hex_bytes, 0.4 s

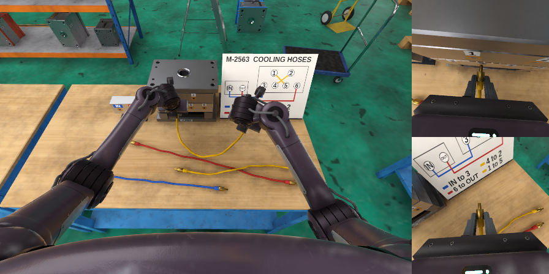R 160 563 434, 26 86 44, 86 -1 -50, 17. L -128 637 552, 1 91 42, 100 0 -1, 17. Base. Head 0 56. Camera 1568, 0 83 55, 100 0 0

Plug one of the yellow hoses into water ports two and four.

800800800800800800FFD86D8028358037FD7F7FFF800800800800800
